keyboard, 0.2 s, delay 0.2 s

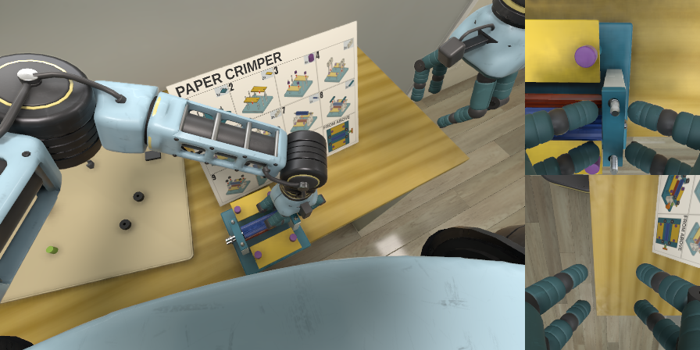R 273 297 275, 0 100 0, -45 0 89, 40, tips 19 -28 131, 19 28 131, -19 28 131, -19 -28 132. L 58 539 183, 0 100 0, 90 0 43, 20, tips 19 18 108, 19 -18 108, -19 -18 108, -19 18 108. Base. Head -13 63. Camera 602, 0 89 45, 100 0 0

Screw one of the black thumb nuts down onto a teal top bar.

R> x1 L> a1 r24 z2
